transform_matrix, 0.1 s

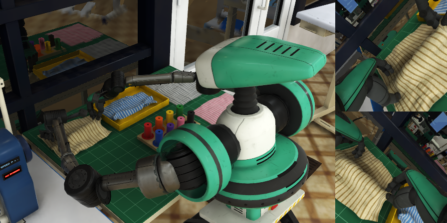R 681 82 861, 1 0 -100, 97 23 1, 0, tips 15 41 123, 23 54 125, 6 53 124, -10 43 56, -22 42 51. L 689 260 815, 0 0 -100, -98 22 -1, 54, tips 15 -13 124, 24 -82 125, 6 -82 125, -10 -41 65, -21 -40 59. Base. Camera -402 762 1764, 58 -58 -57, -69 -73 4
right matrix: -0.229 0.973 0.008 0.681 0.973 0.229 -0.002 0.082 -0.004 0.007 -1.000 0.861; gripper: 0.000; thumb: 0.015 0.041 0.123; index: 0.023 0.054 0.125; middle: 0.006 0.053 0.124; ring: -0.010 0.043 0.056; little: -0.022 0.042 0.051
left matrix: -0.222 -0.975 0.005 0.689 -0.975 0.222 -0.004 0.260 0.002 -0.006 -1.000 0.815; gripper: 0.054; thumb: 0.015 -0.013 0.124; index: 0.024 -0.082 0.125; middle: 0.006 -0.082 0.125; ring: -0.010 -0.041 0.065; little: -0.021 -0.040 0.059
base: 0.000 0.000 0.000

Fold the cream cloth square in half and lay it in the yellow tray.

right matrix: -0.229 0.973 0.010 0.682 0.973 0.229 -0.002 0.082 -0.004 0.009 -1.000 0.860; thumb: 0.017 0.059 0.116; index: 0.021 0.045 0.122; middle: 0.006 0.046 0.121; ring: -0.011 0.042 0.056
left matrix: -0.221 -0.975 0.003 0.686 -0.975 0.221 -0.004 0.262 0.003 -0.004 -1.000 0.813; gripper: 0.058; thumb: 0.015 -0.011 0.124; index: 0.024 -0.082 0.126; middle: 0.007 -0.083 0.125; ring: -0.010 -0.041 0.066; little: -0.021 -0.039 0.059
